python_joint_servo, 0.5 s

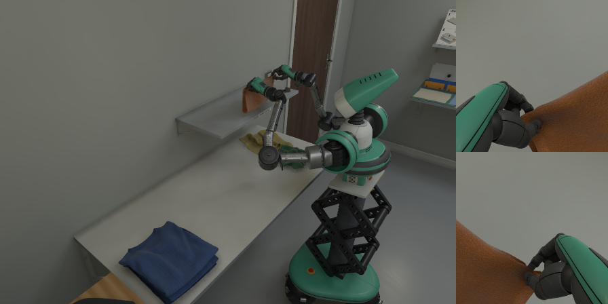R joints 66 17 -21 116 6 -75 26, 596 -125 532, 84 8 -54, 54 4 84, 0, tips 16 43 122, 15 61 126, 7 45 62, -10 43 56, -22 42 51. L joints 85 43 -47 116 19 -69 54, 594 116 533, 84 -9 -54, -54 6 -84, 0, tips 18 -43 122, 17 -61 126, 7 -45 63, -10 -43 56, -22 -42 51. Torso joints 261. Base. Camera -394 1462 1170, 55 -65 -53, -77 -64 -2
right.servo_j([1.150, 0.296, -0.368, 2.016, 0.103, -1.312, 0.452])
right.gripper.move(0.000)
right.move_thumb(0.016, 0.043, 0.122)
right.move_index(0.015, 0.061, 0.126)
right.move_middle(0.007, 0.045, 0.062)
right.move_ring(-0.010, 0.043, 0.056)
right.move_little(-0.022, 0.042, 0.051)
left.servo_j([1.490, 0.743, -0.826, 2.023, 0.327, -1.202, 0.943])
left.gripper.move(0.000)
left.move_thumb(0.018, -0.043, 0.122)
left.move_index(0.017, -0.061, 0.126)
left.move_middle(0.007, -0.045, 0.063)
left.move_ring(-0.010, -0.043, 0.056)
left.move_little(-0.022, -0.042, 0.051)
torso.move(0.261)
base.move(0.000, 0.000, 0.000)

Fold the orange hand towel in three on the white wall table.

right.servo_j([1.148, 0.297, -0.367, 2.017, 0.102, -1.310, 0.452])
right.move_thumb(0.018, 0.064, 0.111)
right.move_index(0.022, 0.032, 0.112)
right.move_middle(0.006, 0.045, 0.063)
right.move_ring(-0.011, 0.042, 0.056)
right.move_little(-0.021, 0.042, 0.051)
left.servo_j([1.490, 0.743, -0.826, 2.022, 0.325, -1.201, 0.944])
left.move_thumb(0.018, -0.063, 0.112)
left.move_index(0.021, -0.033, 0.113)
left.move_ring(-0.011, -0.043, 0.056)
left.move_little(-0.021, -0.041, 0.051)
base.move(0.004, -0.019, 0.000)
